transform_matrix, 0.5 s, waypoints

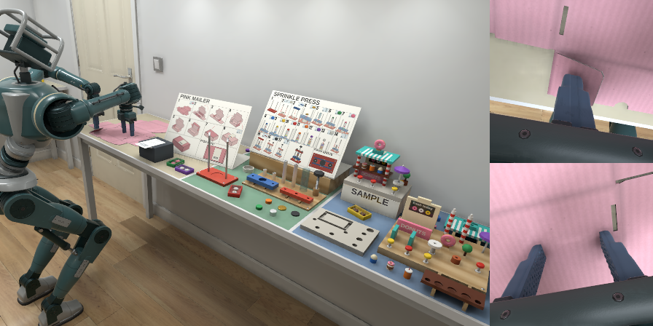R 494 40 15, 1 0 -100, 0 -100 0, 63. L 386 172 35, 0 1 -100, -1 -100 -1, 0. Base. Camera -487 -1514 600, 74 55 -39, 62 -78 7
right matrix: 1.000 0.003 0.011 0.494 0.003 -1.000 0.001 0.040 0.011 -0.001 -1.000 0.015; gripper: 0.063
left matrix: 1.000 -0.007 0.000 0.386 -0.007 -1.000 0.008 0.172 0.000 -0.008 -1.000 0.035; gripper: 0.000
base: 0.000 0.000 0.000

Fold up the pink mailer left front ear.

right matrix: 1.000 -0.001 0.004 0.493 -0.001 -1.000 -0.002 0.039 0.004 0.002 -1.000 -0.002; gripper: 0.064
left matrix: 1.000 -0.007 -0.001 0.387 -0.007 -1.000 0.001 0.158 -0.001 -0.001 -1.000 0.048
